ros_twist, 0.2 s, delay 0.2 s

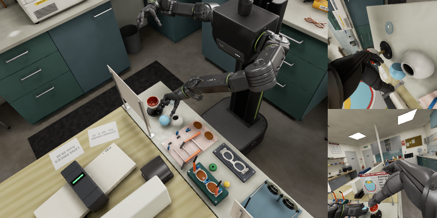R 439 -225 358, 34 84 -42, 90 -17 39, 81, tips 13 -10 103, 18 89 104, 3 90 105, -11 90 102, -24 88 86. L 588 40 73, 82 17 -55, -5 97 22, 67, tips 13 1 104, 20 -79 105, 5 -80 105, -8 -34 56, -18 -33 50. Base. Camera 924 672 1021, -28 -54 -79, -79 59 -13

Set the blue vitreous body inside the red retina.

right_twist: {linear: {x: 0.000, y: 0.000, z: 0.000}, angular: {x: 0.00, y: 0.00, z: 0.00}}
right_gripper: {position: 0.081}
right_thumb: {thumb_x: 0.000, thumb_y: 0.000, thumb_z: 0.000}
right_index: {index_x: 0.000, index_y: 0.000, index_z: 0.000}
right_middle: {middle_x: 0.000, middle_y: 0.000, middle_z: 0.000}
right_ring: {ring_x: 0.000, ring_y: 0.000, ring_z: 0.000}
right_little: {little_x: 0.000, little_y: 0.000, little_z: 0.000}
left_twist: {linear: {x: 0.035, y: 0.009, z: -0.074}, angular: {x: 0.00, y: 0.00, z: 0.00}}
left_gripper: {position: 0.067}
left_thumb: {thumb_x: 0.000, thumb_y: 0.000, thumb_z: 0.000}
left_index: {index_x: 0.000, index_y: 0.000, index_z: 0.000}
left_middle: {middle_x: 0.000, middle_y: 0.000, middle_z: 0.000}
left_ring: {ring_x: 0.000, ring_y: 0.000, ring_z: 0.000}
left_little: {little_x: 0.000, little_y: 0.000, little_z: 0.000}
cmd_vel: {linear: {x: 0.000, y: 0.000}, angular: {z: 0.00}}
